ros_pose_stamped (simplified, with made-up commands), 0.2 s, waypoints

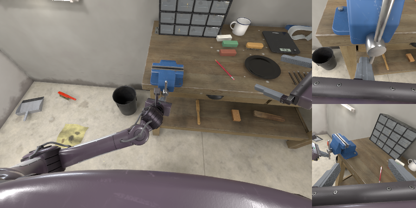R 460 -326 1153, 74 58 -34, 67 -63 38, 110. L 533 1 871, 80 -17 -57, -20 -98 0, 0. Camera 123 3 1479, 53 4 -85, 7 -100 0
right_pose: {position: {x: 0.4602, y: -0.3255, z: 1.1530}, orientation: {x: -0.700, y: -0.422, z: -0.572, w: 0.072}}
right_gripper: {position: 0.1100}
left_pose: {position: {x: 0.5330, y: 0.0007, z: 0.8710}, orientation: {x: 0.882, y: -0.090, z: 0.460, w: 0.048}}
left_gripper: {position: 0.0000}

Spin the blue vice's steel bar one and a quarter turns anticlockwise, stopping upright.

right_pose: {position: {x: 0.4606, y: -0.3256, z: 1.1529}, orientation: {x: -0.699, y: -0.423, z: -0.572, w: 0.072}}
left_pose: {position: {x: 0.5128, y: 0.0135, z: 0.8746}, orientation: {x: 0.882, y: -0.090, z: 0.460, w: 0.048}}
left_gripper: {position: 0.0400}
